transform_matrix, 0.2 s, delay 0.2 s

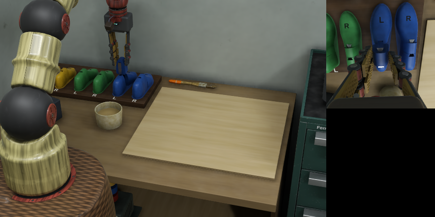R 789 56 919, 0 0 -100, -2 -100 0, 30. Base. Camera -886 -600 1822, 81 24 -53, 27 -96 -2
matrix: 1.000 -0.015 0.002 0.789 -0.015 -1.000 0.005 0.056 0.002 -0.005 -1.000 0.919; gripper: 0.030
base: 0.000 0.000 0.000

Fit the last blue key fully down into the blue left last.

matrix: 1.000 -0.019 0.002 0.786 -0.019 -1.000 0.004 0.057 0.002 -0.004 -1.000 0.914; gripper: 0.000
